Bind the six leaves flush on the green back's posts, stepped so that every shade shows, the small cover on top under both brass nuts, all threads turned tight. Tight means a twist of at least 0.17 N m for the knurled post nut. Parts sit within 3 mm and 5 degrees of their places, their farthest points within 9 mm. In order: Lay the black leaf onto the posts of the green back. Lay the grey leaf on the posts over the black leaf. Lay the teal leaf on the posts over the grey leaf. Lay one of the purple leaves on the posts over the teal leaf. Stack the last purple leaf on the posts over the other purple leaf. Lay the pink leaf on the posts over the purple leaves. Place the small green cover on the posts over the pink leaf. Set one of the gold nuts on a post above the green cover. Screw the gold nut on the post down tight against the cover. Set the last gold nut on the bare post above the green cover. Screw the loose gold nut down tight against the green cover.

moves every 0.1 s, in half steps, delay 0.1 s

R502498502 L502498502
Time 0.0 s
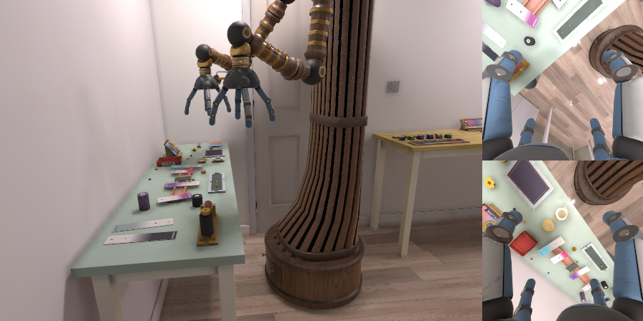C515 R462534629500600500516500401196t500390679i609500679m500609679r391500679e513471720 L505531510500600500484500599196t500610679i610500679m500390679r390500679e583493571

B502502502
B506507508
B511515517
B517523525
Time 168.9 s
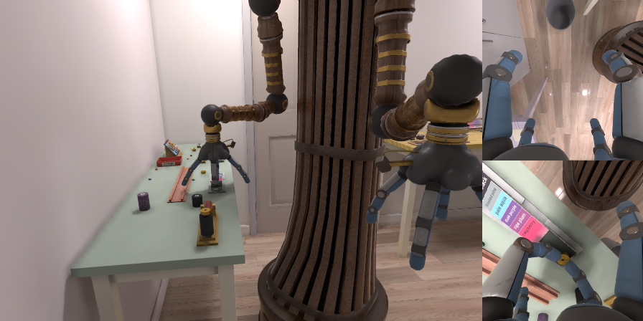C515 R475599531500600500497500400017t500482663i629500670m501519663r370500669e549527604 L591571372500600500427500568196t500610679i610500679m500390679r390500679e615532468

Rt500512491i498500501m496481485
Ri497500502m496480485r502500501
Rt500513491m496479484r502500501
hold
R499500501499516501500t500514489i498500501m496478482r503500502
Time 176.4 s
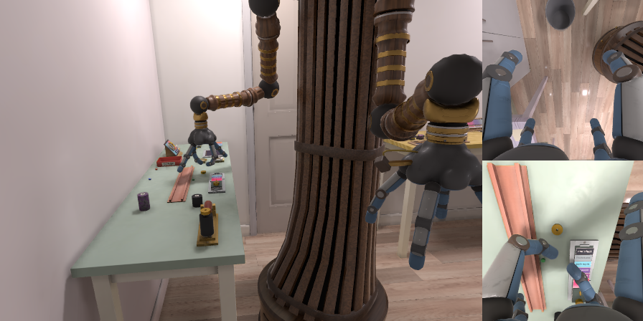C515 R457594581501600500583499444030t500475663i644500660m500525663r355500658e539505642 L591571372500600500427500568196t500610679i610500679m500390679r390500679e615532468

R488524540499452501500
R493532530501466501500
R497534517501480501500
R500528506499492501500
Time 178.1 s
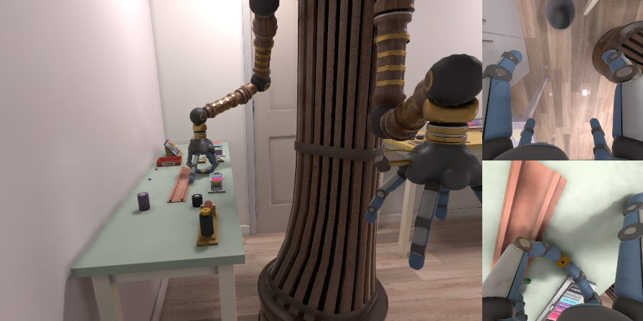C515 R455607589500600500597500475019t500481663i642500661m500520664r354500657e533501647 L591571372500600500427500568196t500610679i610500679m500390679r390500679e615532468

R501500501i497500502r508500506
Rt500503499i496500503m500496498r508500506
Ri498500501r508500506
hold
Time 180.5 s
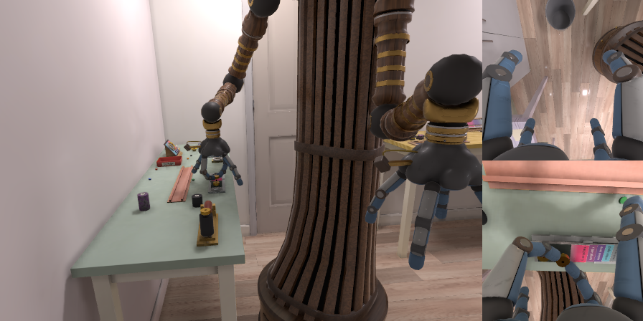C515 R474598541500600500563500577020t500481663i637500665m500520663r369500669e497501639 L591571372500600500427500568196t500610679i610500679m500390679r390500679e615532468

R501500501m499496497r499500500
hold
hold
R503500500
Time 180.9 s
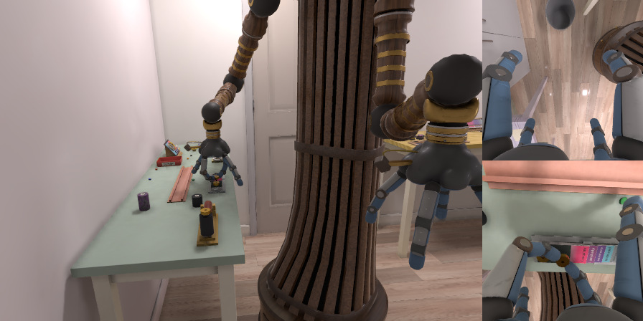C515 R474598541500600500563500577019t500481663i637500665m500520663r368500669e497501639 L591571372500600500427500568196t500610679i610500679m500390679r390500679e615532468

R506500500
R506500500
R503502500
R501504501
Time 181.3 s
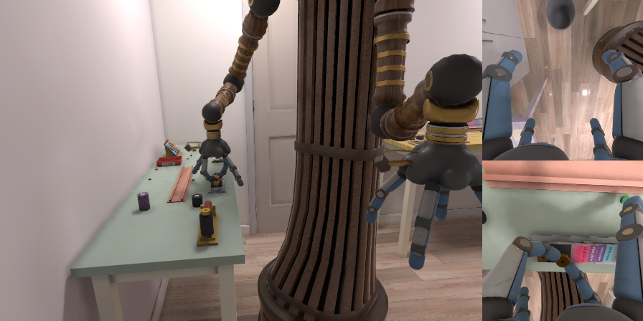C515 R475599541500600500563500577019t500481663i637500665m500520663r368500669e497501639 L591571372500600500427500568196t500610679i610500679m500390679r390500679e615532468

hold
R503502500m501497498
R501502499
R501502499
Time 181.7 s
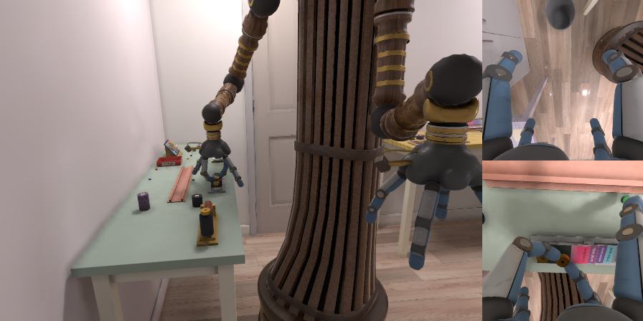C515 R475600541500600500563500577019t500481663i637500665m500520663r368500669e497502639 L591571372500600500427500568196t500610679i610500679m500390679r390500679e615532468

R501504501
R501504501
R503504500
R503502500
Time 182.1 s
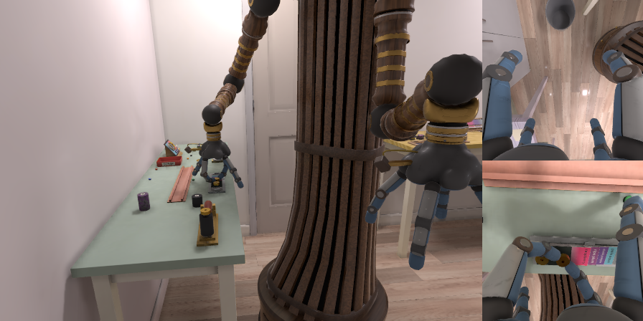C515 R475601541500600500563500577020t500481663i637500665m501520663r368500669e497502638 L591571372500600500427500568196t500610679i610500679m500390679r390500679e615532468

hold
hold
R501496501t500501499m499498499
R501492501501496499500t500500501m500499500
R501488501500474500500t500499500m500501500
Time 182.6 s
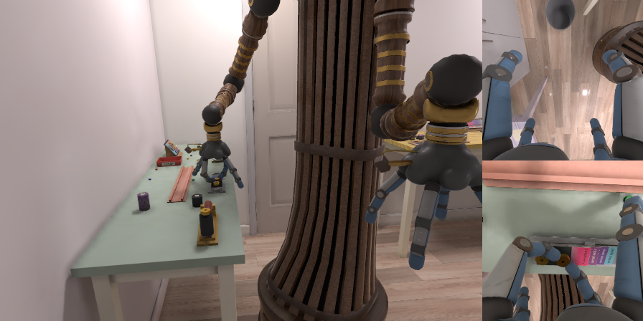C515 R475600541500600500562500578020t500480663i637500665m501520663r368500669e497501638 L591571372500600500427500568196t500610679i610500679m500390679r390500679e615532468

R500486500500448500500t500498499m500502499
R500492500500438500500
R499500501500442500500i502500498m500501500r497500498
R500500503500464500500t500499500i505500496r491500494e463480497
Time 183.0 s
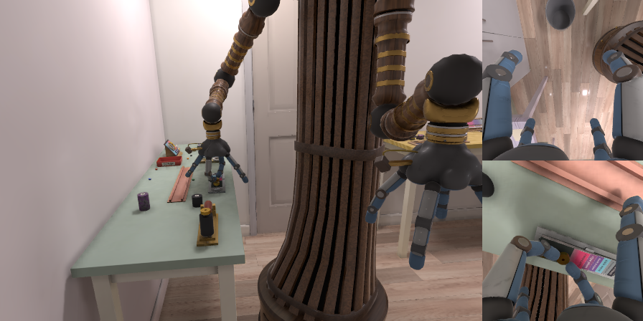C515 R474599541500600500524500597024t500479662i637500665m501522662r368500669e482493638 L591571372500600500427500568196t500610679i610500679m500390679r390500679e615532468

Ri506500495r489500492
Ri508500493m499500500r490500492
Rr494500495
R503500500500504500500t500502500i504500496m499497500r496500496
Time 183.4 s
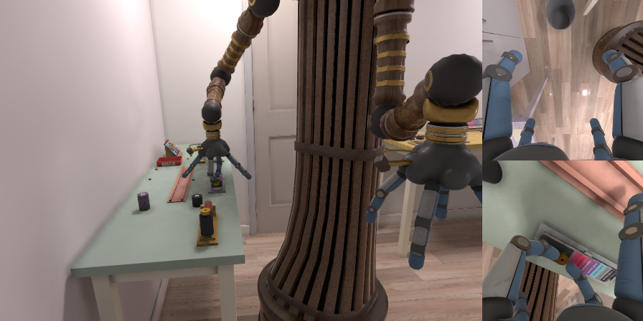C515 R474599541500600500519500598025t500478662i643500661m500522663r356500660e481493638 L591571372500600500427500568196t500610679i610500679m500390679r390500679e615533468

R501500501500528500500t500504500m500495500
R501500501500558500500
R503498500500582500500t500504501m501500500
R503498500501596501500t500500499i503500497m499497498r497500498e610560489
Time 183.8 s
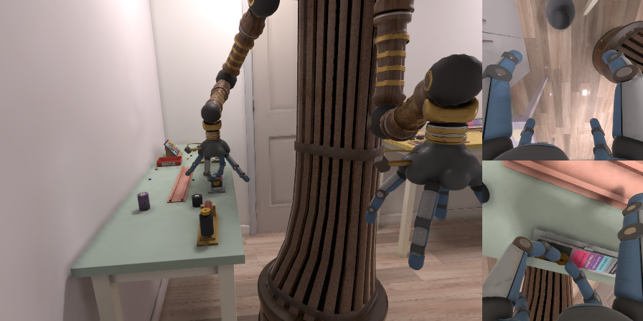C515 R474599541501600500556500583018t500481663i642500661m501519663r358500661e494499639 L590571372500600500427500568196t500610679i610500679m500390679r390500679e615533468

R503500500501602501500t500501498i499500500m498496497r501500500
R503500500501602501500i497500502r504500503
R501500499501602501500t500502499i497500502m499496498r508500506
R501500499501604501500i499500501r508500506
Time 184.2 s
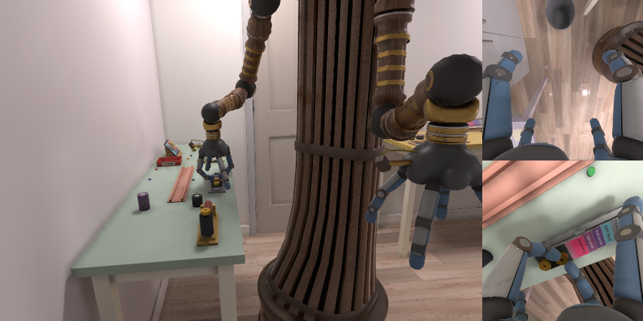C515 R475599541500600500598500518018t500481662i634500667m501519662r361500663e518511634 L591571372500600500427500568196t500610679i610500679m500390679r390500679e615532468

R501500499500602500500r508500506
R499500499500602500500i502500498r508500505
R499500499501602501500r507500504
R501500499501602501500t500502499m498496498r505500503
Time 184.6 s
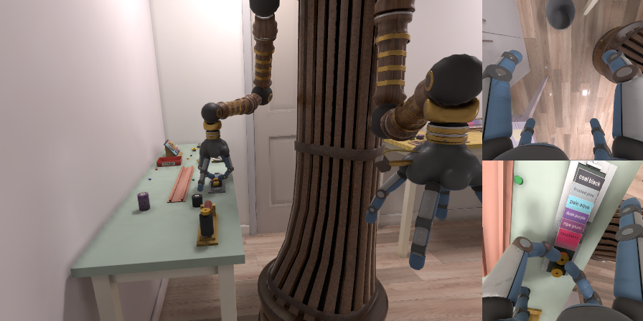C515 R475599541500600500581500442017t500482662i634500667m501518663r371500670e536519624 L591571372500600500427500568196t500610679i610500679m500390679r390500679e615532468

R500500500500602500500i496500503
R500500500500602500500i494500504
R501500501500602500500
R500500500500602500500i498500501m498496498
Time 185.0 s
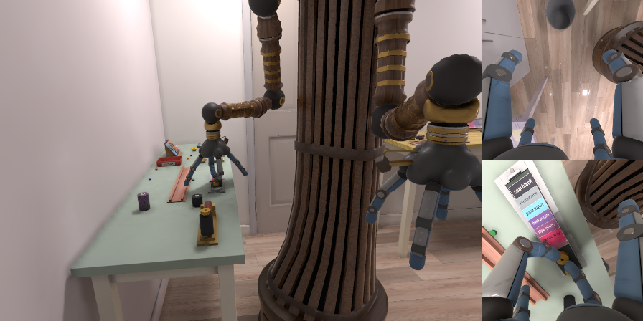C515 R475599541500600499515499401017t500482662i629500670m501518663r373500671e549523613 L591571372500600500427500568196t500610679i610500679m500390679r390500679e615532468

R501500501501602499500i498500501
R501500501501602499500
R501500501500602500500
R500500503500602500500i498500501
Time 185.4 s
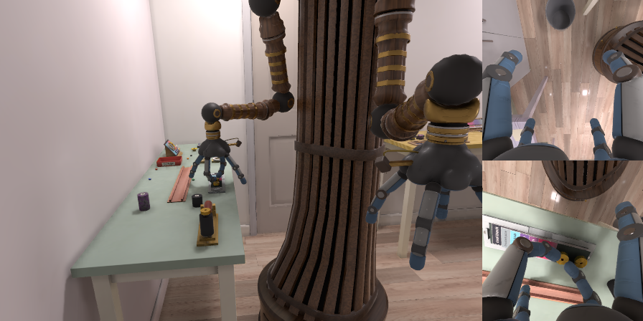C515 R475599541500600500440500420017t500481662i628500671m500518663r373500671e558525603 L591571372500600500427500568196t500610679i610500679m500390679r390500679e615532468

R500500503500602500500
R501500501500602500500
R501500501500594500500
R501500501500586500500e511502477
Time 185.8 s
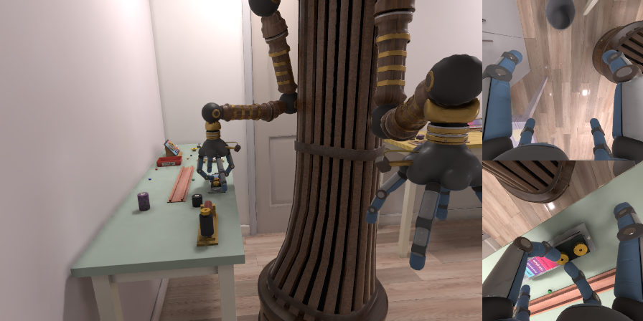C515 R474599541500600500401500485017t500481662i626500672m500518663r373500671e564526593 L591571372500600500427500568196t500610679i610500679m500390679r390500679e615532468

R501500501500582500500e503502492
R500500503500580500500e499500501
R500500503500580500500e500500500
R501500501500582500500e501500499
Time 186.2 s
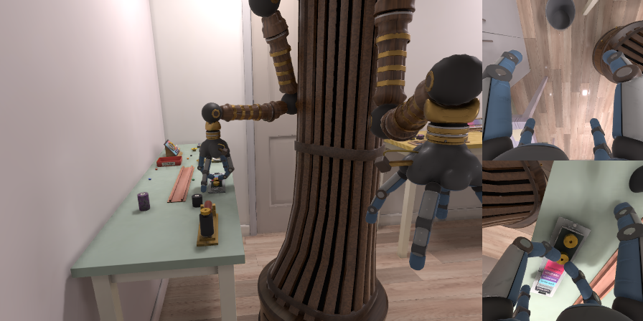C515 R474599541500600500408500539017t500481662i626500672m500518663r373500671e565526592 L591571372500600500427500568196t500610679i610500679m500390679r390500679e615532468

R501500501500582500500e501502499
R501500501499582501500e501500499
R501500501499582501500e500500500
R501500501500582500500e499500501
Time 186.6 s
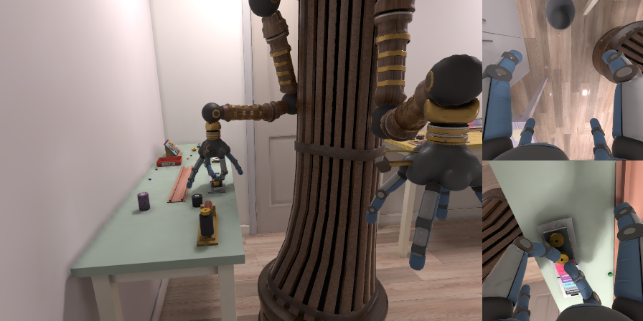C515 R474599541500600500457500590017t500482662i626500672m499518663r373500671e565526592 L591571372500600500427500568196t500610679i610500679m500390679r390500679e615532468

R501500501500582500500e496500501
R501500501500582500500e499500501
R501500501500582500500e500502500
R501500501499582501500e500502500
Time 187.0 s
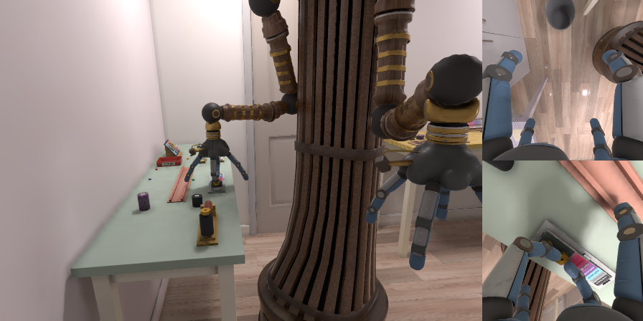C515 R475599541500600501520499598017t500482662i626500672m500518663r373500671e565526592 L591571372500600500427500568196t500610679i610500679m500390679r390500679e615532468

R500500500499580501500e500500500
R500500500500574500500e497500500
R500500500500564500500t500502498m500497498e497500497
R500500500500538500500
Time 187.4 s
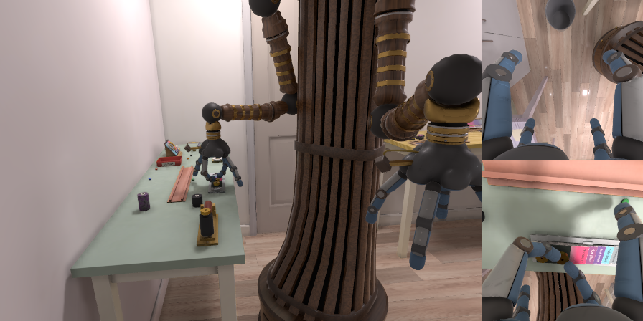C515 R475599541500600501570500572017t500482662i626500672m500518663r373500671e565526592 L591571372500600500427500568196t500610679i610500679m500390679r390500679e615532468

hold
hold
R500500500499470501500t500502499m500497499
R500498500499440501500t500501500m500499500
